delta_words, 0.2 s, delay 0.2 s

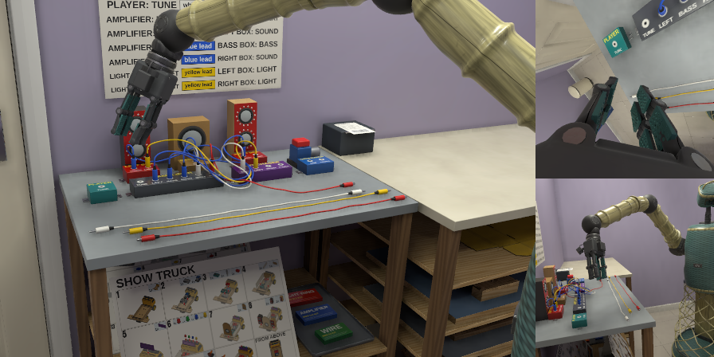R -282 325 1162, -40 90 -19, 88 32 -35, 35. Base. Camera 503, 1 34 94, 100 -3 0

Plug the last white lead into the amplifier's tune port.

R left 4 down 7 near 43 tipnear 14 cw 10 tipleft 5 B500500500
